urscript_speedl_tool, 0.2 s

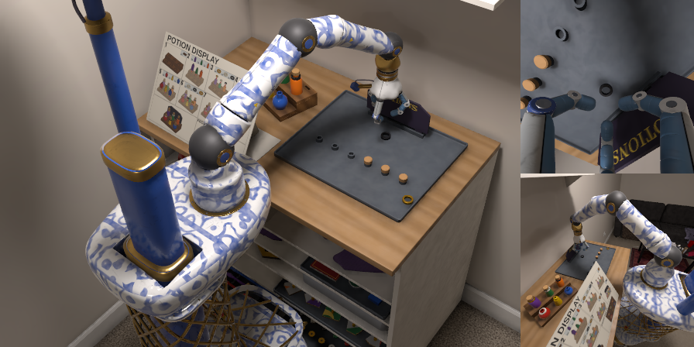R 278 1318 1523, 0 100 0, 52 0 86, 36, tips 0 -26 133, 22 13 133, -23 13 133. Base. Camera 1409, -5 71 70, 100 7 0

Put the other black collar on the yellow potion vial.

speedl(in_tool([-0.046, 0.006, 0.181, -0.01, 0.03, -0.04]), a=5)
rq_move(191)
set_thumb([0.000, 0.000, 0.000])
set_index([0.000, 0.000, 0.000])
set_middle([0.000, 0.000, 0.000])
set_base([0.000, 0.000, 0.00])
